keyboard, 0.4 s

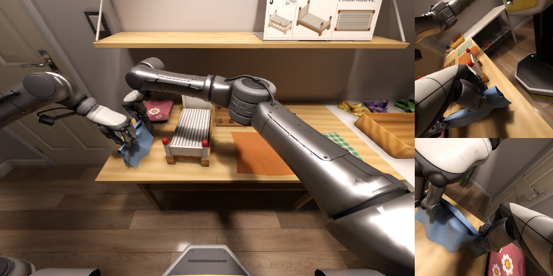R -297 380 495, 0 100 7, -100 -1 3, 0, tips 16 37 135, 26 52 135, 6 52 136, -11 51 132. L -302 380 344, 0 100 0, -100 0 3, 0, tips 18 -45 133, 25 -59 135, 6 -57 135, -11 -54 132. Base. Head 0 45. Camera 1277, 0 71 70, 100 0 0

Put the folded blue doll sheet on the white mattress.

R> d12 r19 w31 i2 e1 L> d10 r21 w30 i1 e1
